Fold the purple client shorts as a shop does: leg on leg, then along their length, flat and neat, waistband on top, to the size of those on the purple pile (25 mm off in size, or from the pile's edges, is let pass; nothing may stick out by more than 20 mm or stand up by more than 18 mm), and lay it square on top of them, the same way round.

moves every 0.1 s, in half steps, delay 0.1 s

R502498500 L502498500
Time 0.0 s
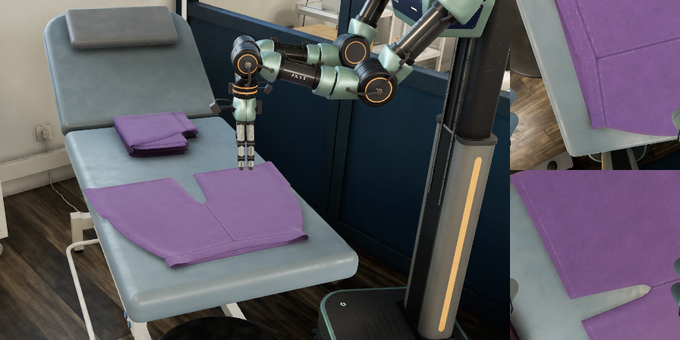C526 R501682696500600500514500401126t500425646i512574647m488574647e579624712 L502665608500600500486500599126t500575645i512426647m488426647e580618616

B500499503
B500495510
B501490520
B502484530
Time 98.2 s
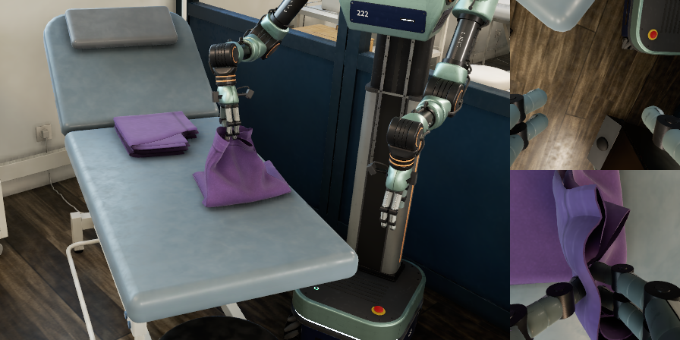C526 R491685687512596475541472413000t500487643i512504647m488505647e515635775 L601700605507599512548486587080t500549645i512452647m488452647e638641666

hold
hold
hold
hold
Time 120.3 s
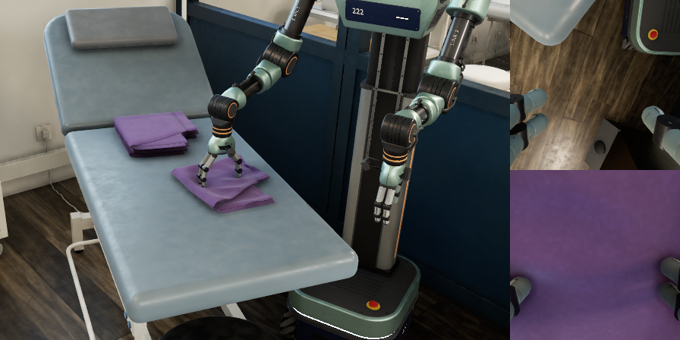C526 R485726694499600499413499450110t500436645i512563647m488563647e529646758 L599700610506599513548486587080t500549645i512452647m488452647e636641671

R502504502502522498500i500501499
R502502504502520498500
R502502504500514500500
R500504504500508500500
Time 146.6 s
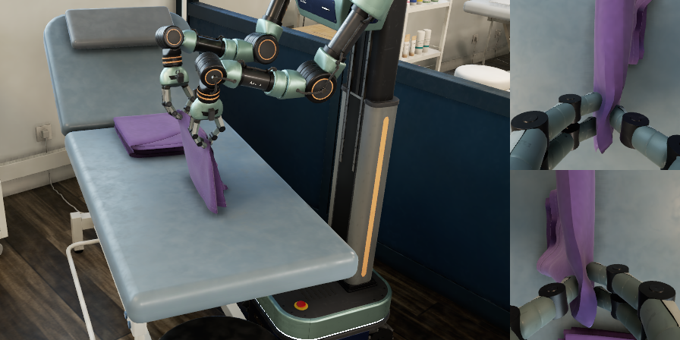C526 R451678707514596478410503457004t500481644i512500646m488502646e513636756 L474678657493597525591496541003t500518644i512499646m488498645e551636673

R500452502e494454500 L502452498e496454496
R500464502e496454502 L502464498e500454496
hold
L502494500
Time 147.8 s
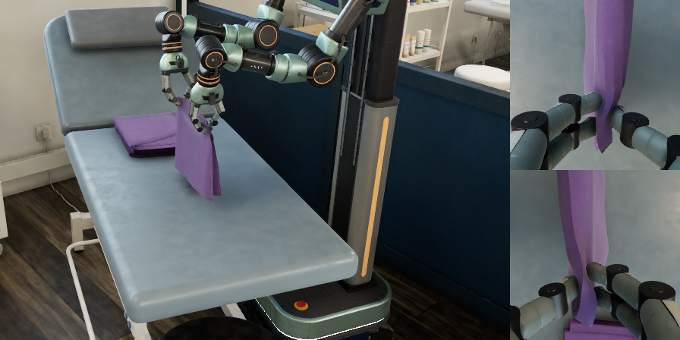C526 R451669707514596478410503457004t500481644i512500646m488502646e513626756 L474669657493597525591496541003t500518644i512499646m488498645e551626673

hold
hold
hold
hold
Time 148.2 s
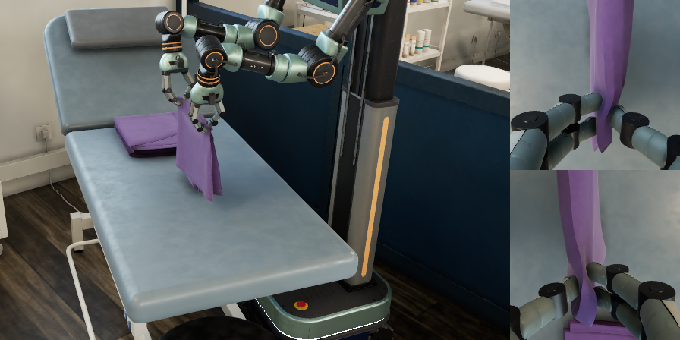C526 R451669707514596478410503457004t500481644i512500646m488502646e513626756 L474669657493597525591496541003t500518644i512499646m488498645e551626673

hold
hold
hold
hold
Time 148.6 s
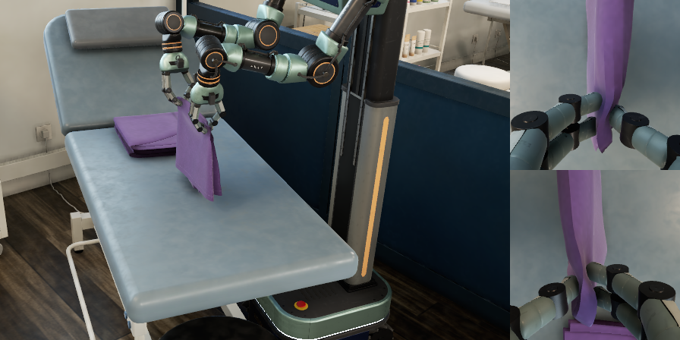C526 R451669707514596478410503457004t500481644i512500646m488502646e513626756 L474669657493597525591496541003t500518644i512499646m488498645e551626673

hold
hold
hold
hold
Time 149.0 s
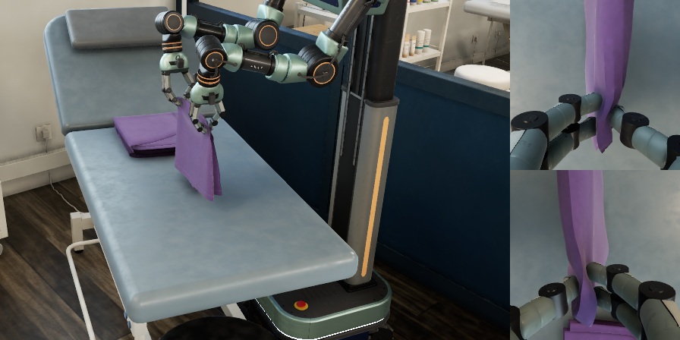C526 R451669707514596478410503457004t500481644i512500646m488502646e513626756 L474669657493597525591496541003t500518644i512499646m488498645e551626673

hold
hold
hold
hold
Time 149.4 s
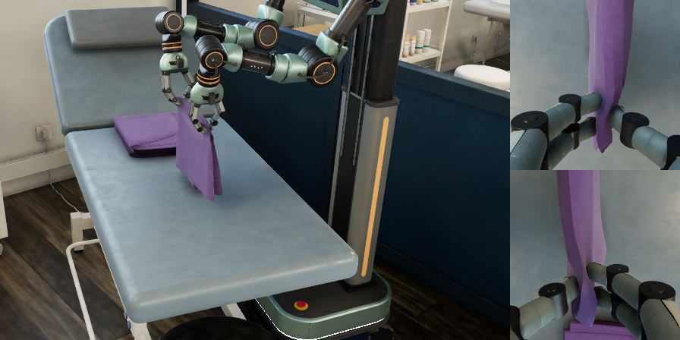C526 R451669707514596478410503457004t500481644i512500646m488502646e513626756 L474669657493597525591496541003t500518644i512499646m488498645e551626673

hold
hold
hold
hold
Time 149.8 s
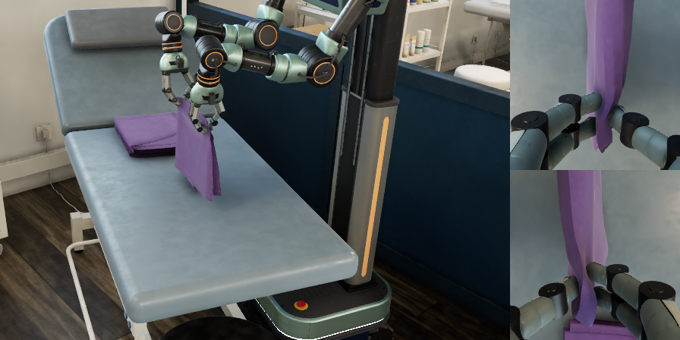C526 R451669707514596478410503457004t500481644i512500646m488502646e513626756 L474669657493597525591496541003t500518644i512499646m488498645e551626673

hold
hold
hold
hold
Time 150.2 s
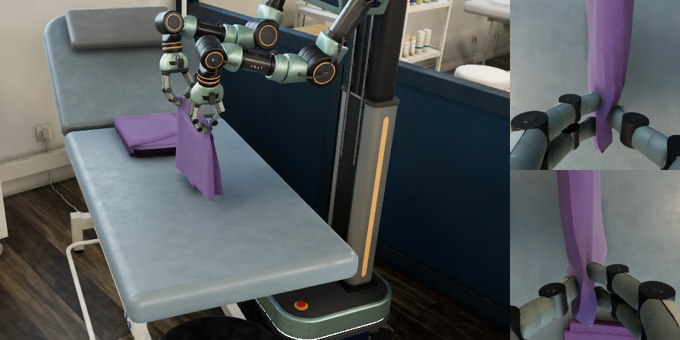C526 R451669707514596478410503457004t500481644i512500646m488502646e513626756 L474669657493597525591496541003t500518644i512499646m488498645e551626673

hold
hold
hold
hold
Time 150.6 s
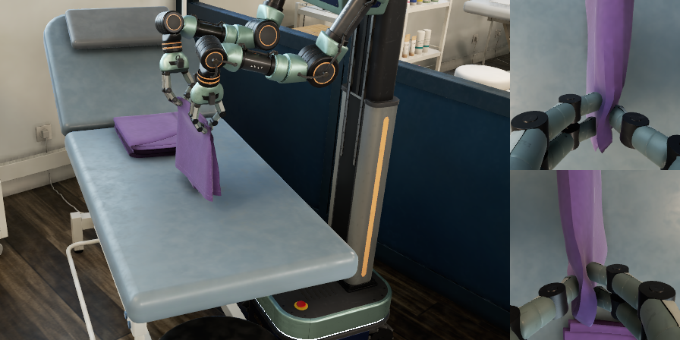C526 R451669707514596478410503457004t500481644i512500646m488502646e513626756 L474669657493597525591496541003t500518644i512499646m488498645e551626673

hold
hold
hold
hold
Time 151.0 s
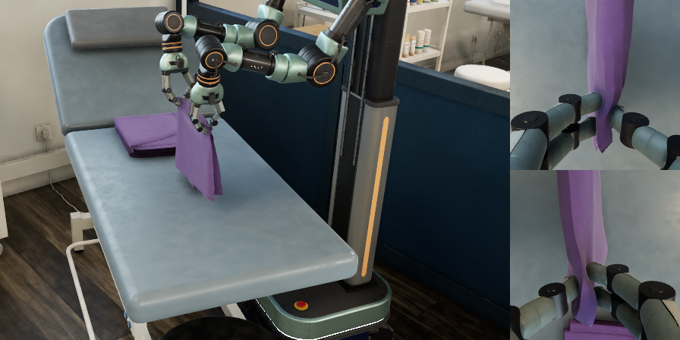C526 R451669707514596478410503457004t500481644i512500646m488502646e513626756 L474669657493597525591496541003t500518644i512499646m488498645e551626673

B498498500
B492492500
B482482500
B472472500
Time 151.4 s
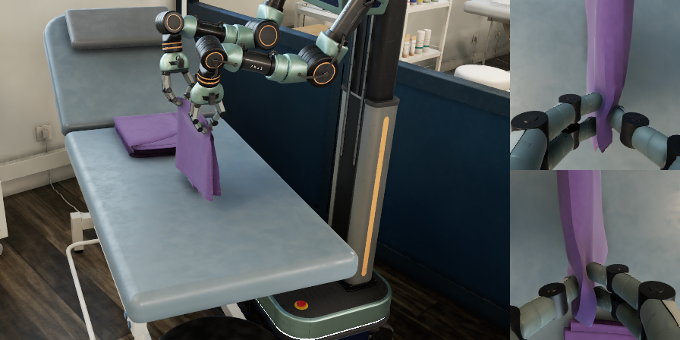C526 R451669708514597478410504457004t500481644i512500646m488502646e514626757 L475669657493596525591496541003t500518644i512499646m488498645e552626674

B463463500
B458458500
R502496510 B454454500
B454454501
